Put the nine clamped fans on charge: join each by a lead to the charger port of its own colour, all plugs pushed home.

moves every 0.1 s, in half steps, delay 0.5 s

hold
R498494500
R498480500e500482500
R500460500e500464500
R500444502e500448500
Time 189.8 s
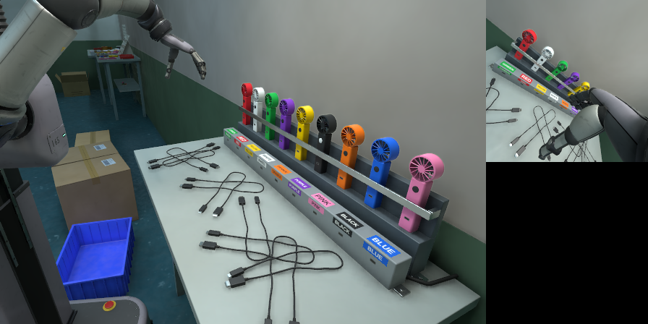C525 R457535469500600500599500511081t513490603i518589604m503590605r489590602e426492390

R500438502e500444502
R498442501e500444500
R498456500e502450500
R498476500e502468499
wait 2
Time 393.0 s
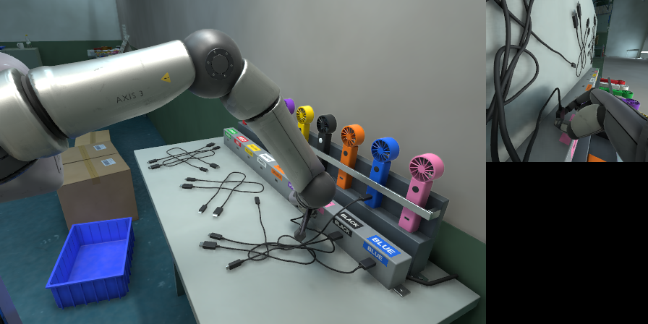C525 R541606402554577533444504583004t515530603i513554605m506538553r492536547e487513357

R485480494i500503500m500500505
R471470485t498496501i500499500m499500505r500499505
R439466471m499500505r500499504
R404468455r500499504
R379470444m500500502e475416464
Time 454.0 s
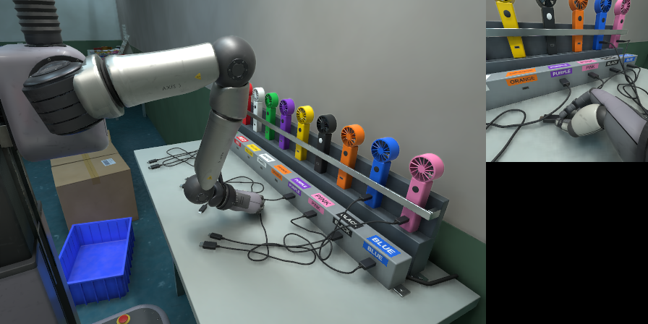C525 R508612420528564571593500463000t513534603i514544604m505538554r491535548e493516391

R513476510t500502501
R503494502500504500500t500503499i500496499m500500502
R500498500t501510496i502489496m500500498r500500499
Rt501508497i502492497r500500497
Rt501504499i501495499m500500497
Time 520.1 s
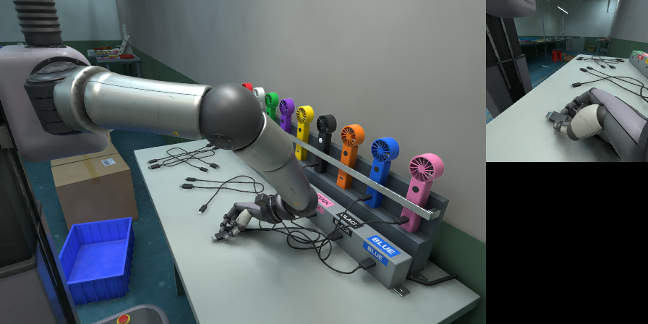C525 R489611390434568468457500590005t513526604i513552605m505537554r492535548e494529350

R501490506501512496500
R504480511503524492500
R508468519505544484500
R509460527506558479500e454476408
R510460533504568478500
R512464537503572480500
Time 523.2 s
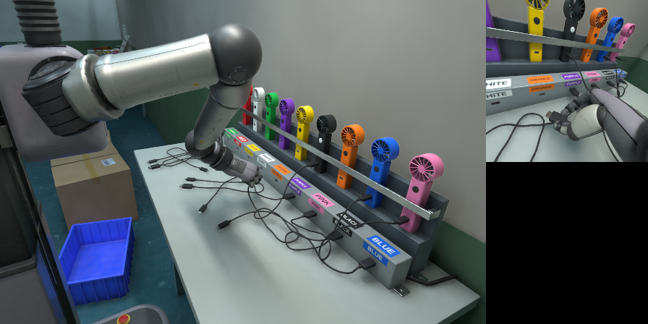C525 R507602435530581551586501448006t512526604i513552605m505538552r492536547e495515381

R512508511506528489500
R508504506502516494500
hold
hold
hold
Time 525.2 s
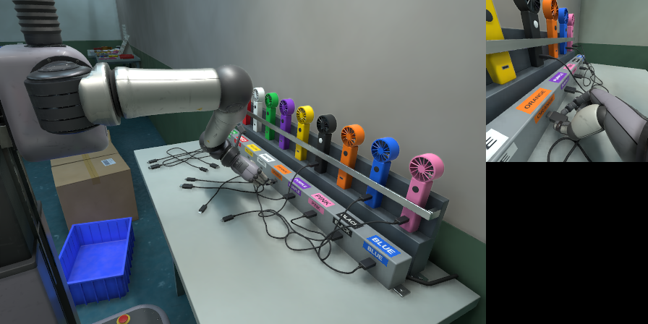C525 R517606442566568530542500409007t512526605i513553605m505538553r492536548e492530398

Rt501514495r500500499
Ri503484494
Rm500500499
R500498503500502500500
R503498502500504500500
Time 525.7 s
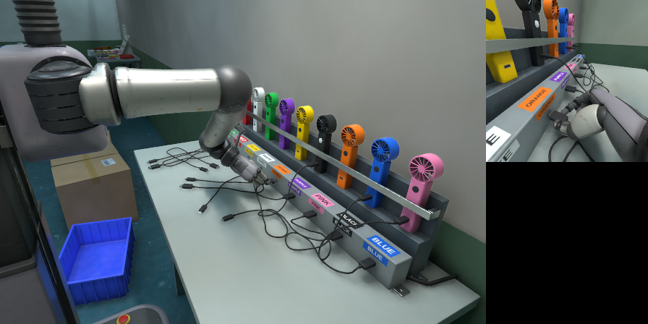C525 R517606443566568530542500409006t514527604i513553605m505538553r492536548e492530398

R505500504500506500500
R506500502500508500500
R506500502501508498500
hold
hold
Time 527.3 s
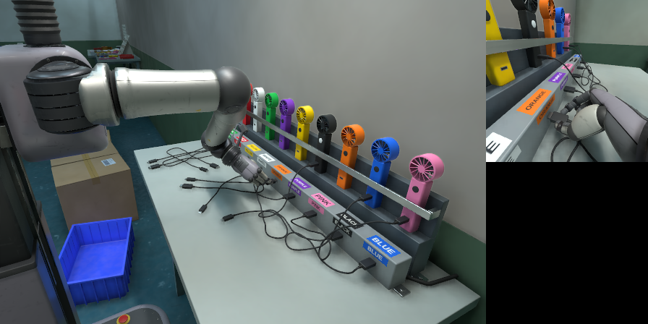C525 R518606443568568527537501407005t511528604i514552605m505538553r492536547e491531399

R517502510
R517502510504502501500
hold
Rt509524489i505474487
hold
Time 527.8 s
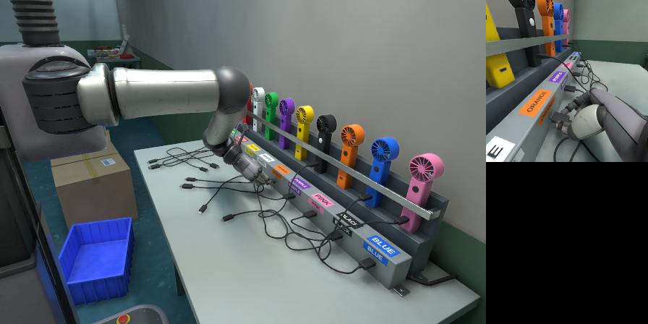C525 R519606443567569528534505406004t510528603i513552605m505538553r492536547e492530398

hold
R516502509503500500500
R517502508504502501500
R518502509504504501500
R518502509504504501500t510523490
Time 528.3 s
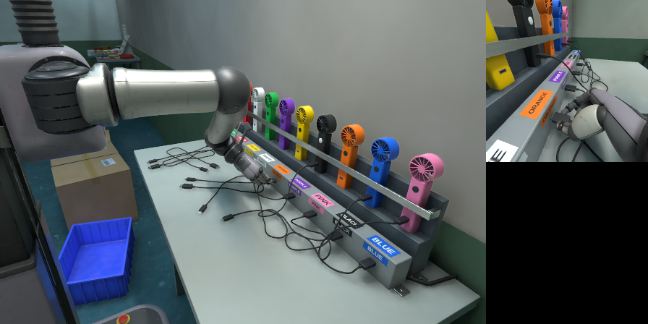C525 R519606444567569528533507406004t509529603i513553605m505538553r492536547e492531398

R517502508i505473486
R514502508i505474487
R514502508
hold
hold
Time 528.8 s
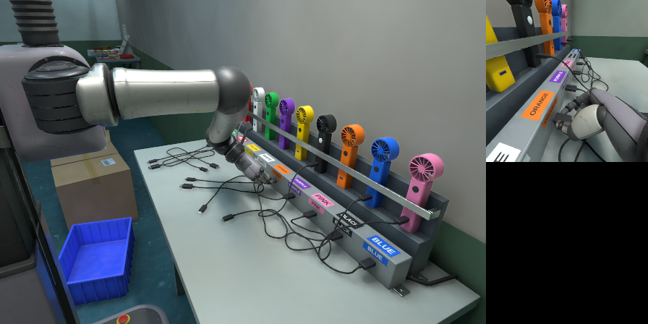C525 R520606444567569529531509405004t511529603i514553605m505538553r492536547e492531397

R511502506
R508502503t507518493i504480492
R504500501t502506498i501493498
R502500501t500499500i499501500
Rt499496500i495504500
Rt498493501i498506500
hold
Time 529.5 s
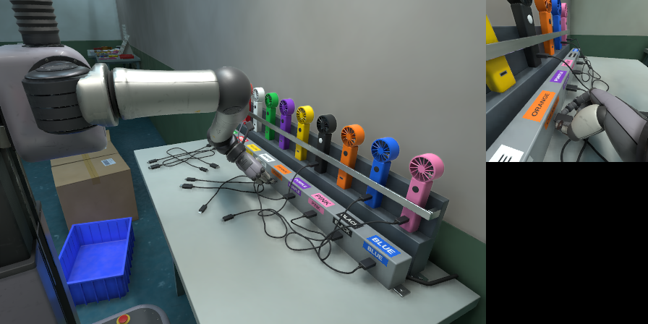C525 R520605444567569529531509405004t511528603i514552605m505538553r492536547e492530397

R494500498
R486502492496492499500t500497501i499501501m500499502r500499502
R474504485491486496500
R462506481488480493500
R460506480488480493500t501499500i500499500m500500502r500500502
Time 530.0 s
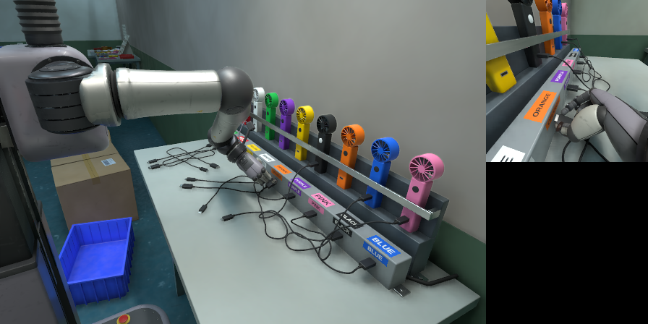C525 R521606444567568529531509405008t511526603i513555604m505538553r492536547e492530397

R470504487491484496500m500499503r500499504
hold
Ri500501500m500499503r500499503
Rt501503501i500497501m500500505r500500504
hold
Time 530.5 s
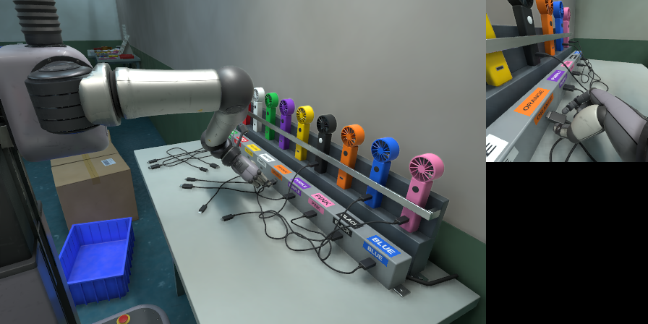C525 R516607442566568531540503409011t511523604i512556605m505537555r492535549e492530397

Rt501504501i501495500
Rt501505500i501494499
Rt501504499i501494499
Rt501512496i502486496m500500499r500500498
Rt500505499i500496499m500501500r500499500
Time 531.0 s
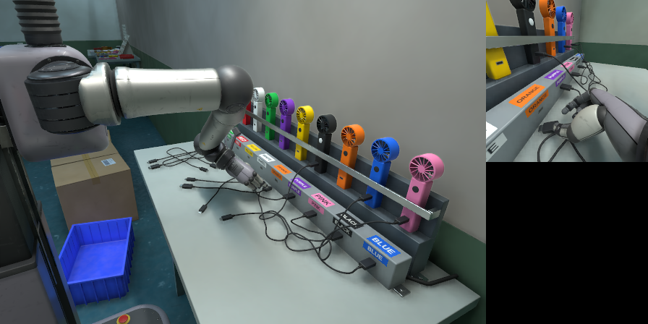C525 R514607441565568532544501410008t512524605i513555606m506536561r492534555e492529397

Rt501513496i502489496m500500498r500500498
Rt499497501i499503501m500500501r500500501
Ri499505502
Rt500495501
Rt500497501
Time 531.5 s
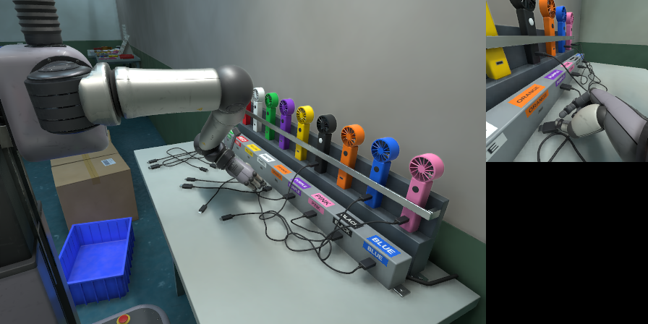C525 R514607441565568532544501410000t513533603i514543604m505536561r492534554e492529397

hold
R502498501
R506498502
R508498503
R508498503
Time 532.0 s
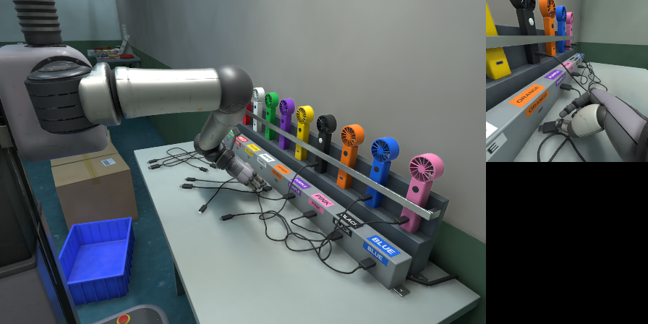C525 R514607441565568532544501410000t513530604i513548606m505536562r492534555e492529397

R506496505
R506496505
R508498506
R508498506
R506500505
hold
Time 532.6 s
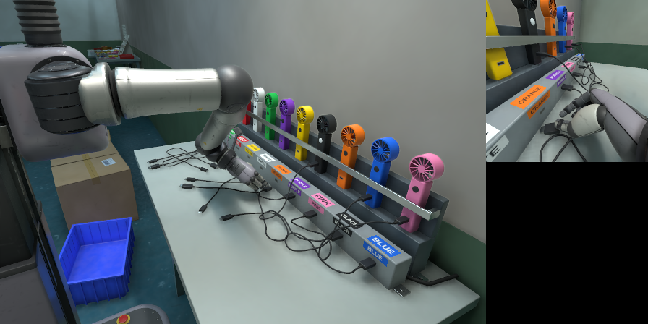C525 R515607441565568532544501410000t513529604i513548606m505536562r492534555e492529397

hold
R499498502
hold
hold
R494498498500492500500t500493500i499508500
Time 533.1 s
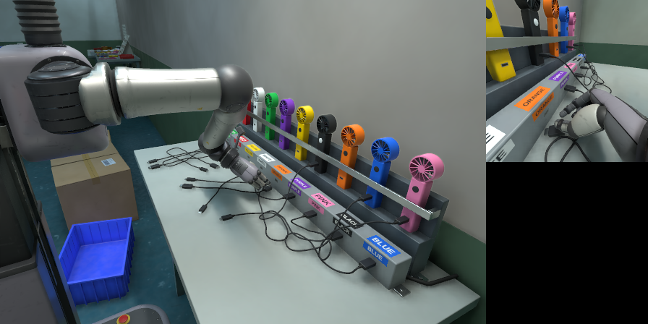C525 R517607442565568532544501410000t513529604i513548606m505536562r492534555e492529397

R488500493500480500500t500488500i499513500
R481500486500466500500
R475500483501456498500
R475500483501456498500
R477500487500460500500e509480469
R483500490500468500500e507488470
R488500493500476500500
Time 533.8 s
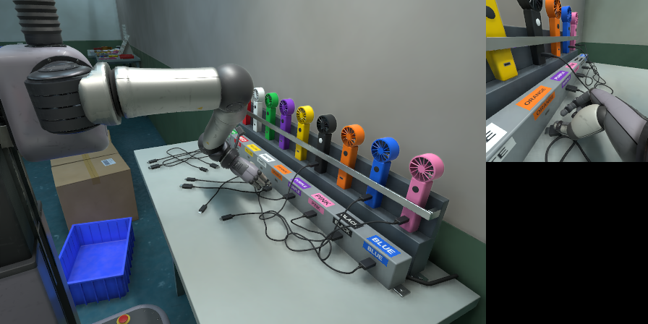C525 R516607442563569536549501413012t513522605i513557606m506536562r492534555e493528395

hold
R496498499
hold
hold
R506498505492498504500i500499500
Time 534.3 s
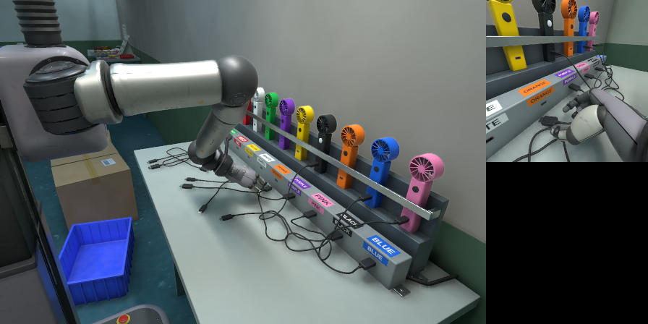C525 R512607439551568553572501431019t512518604i512561606m506536562r492534555e494524389

R514498511484498511500
R520498517481498516500
R521498519480498517500
R521504518480496517500t500501500
R519510514481496516500
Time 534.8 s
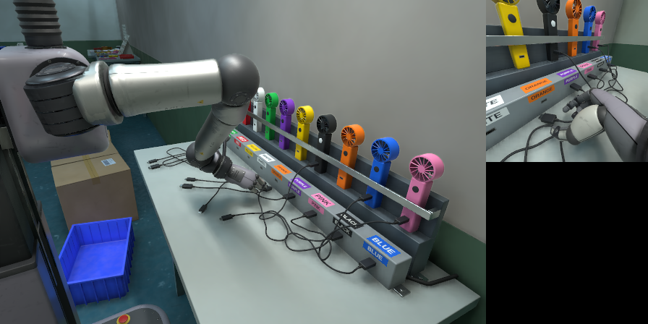C525 R511607439548569555575501434019t512518604i512561606m506536562r492534555e495523388

R513516510
R504520505i500498499
R500520503t501505499i501493498m500500499
R499516502t500503500i500495500m499500500
Rt500504500
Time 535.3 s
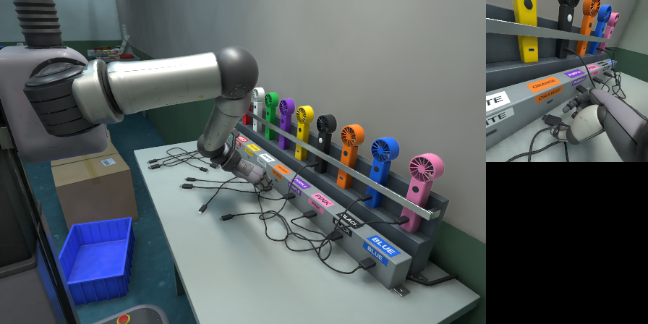C525 R515608442538581545576500435018t512518604i513561606m506536562r492534555e494520390

Rt500503501i500498501m500500501
Rt500503500i500495500
Rt500504500i501494500
Rt500505500i501494500
Rt500503499i500497499
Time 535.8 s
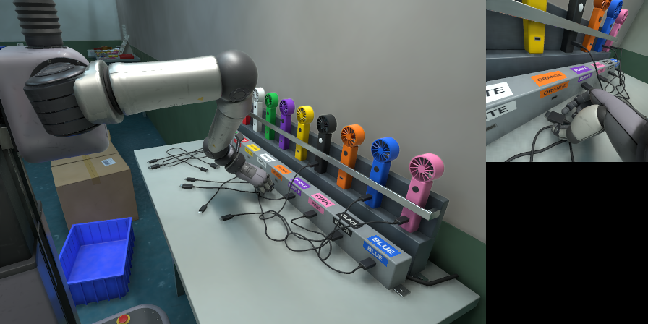C525 R516612443536583543576500436012t513521604i513556605m505536562r492534555e494522391

Rt501509497i501491496m500500498r500500499
Rt501515495i502485494m500500497r500500497
R498494499t502517494i503483493
R498490499i503484494m500500497
R498482499m500500497r500500498
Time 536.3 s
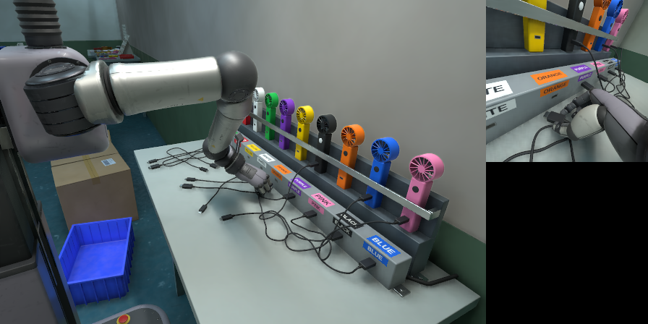C525 R516612443536583543576500436007t513524605i513552606m505536563r492534555e494523391

R497478500t501516495r500500498
R497480500m500500497r500500498
hold
Rt502516495m500500497r500500498
hold
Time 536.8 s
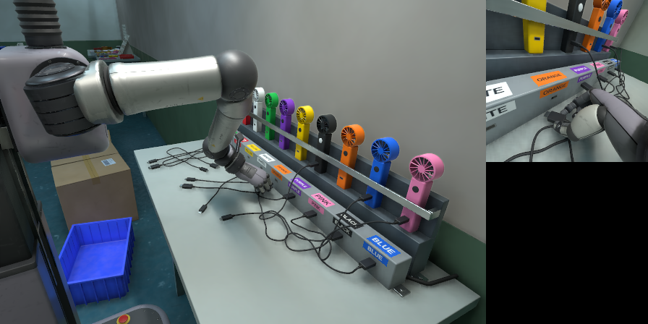C525 R516611443536583543577500436005t513526604i514551605m505536559r492534552e494522391

hold
R492478497502508497500m500501498r500501498
R482460491505518494500
R459454479512534487500
R446466472517546480500
R468494483517548478500t503516495r500501499
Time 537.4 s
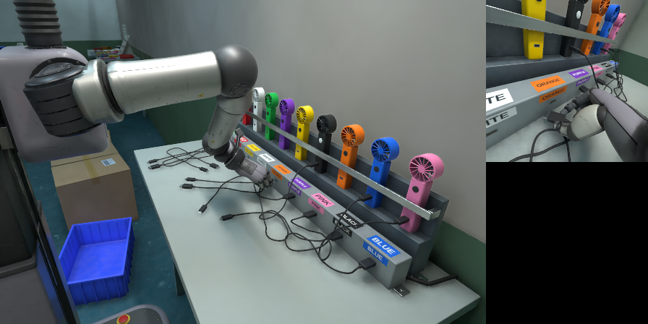C525 R516609443536583543576500436005t513526604i514551605m506537555r492534549e494520390

R506516505513544480500
R531524519509536484500
R533520520507526488500
R520512513505516494500
hold
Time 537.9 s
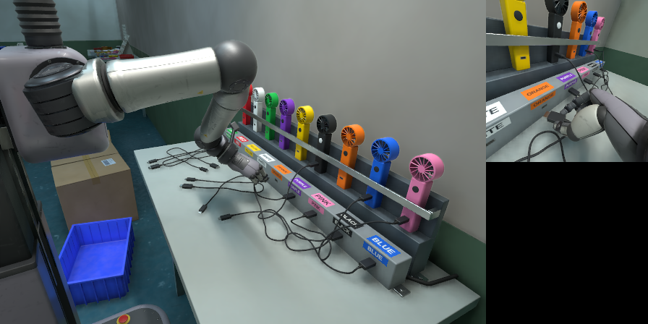C525 R510602439550577540562500422006t513526604i514551605m506538553r492535547e493520392

R502500501501502498500
hold
hold
hold
R500500500500502500500
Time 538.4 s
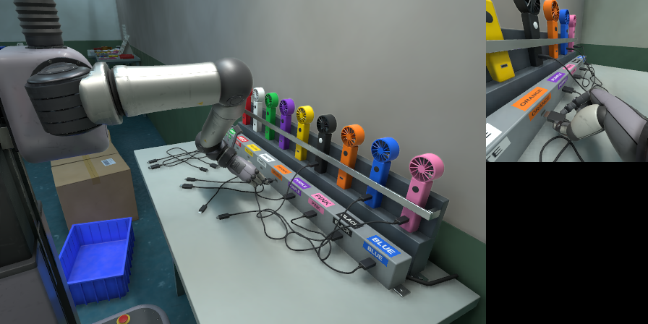C525 R516606441565569532544500410006t513526604i514551605m506538553r492536547e492527398

R502500497502506501500
R506500499
R507500500
R505500504
R499500504
R498498506
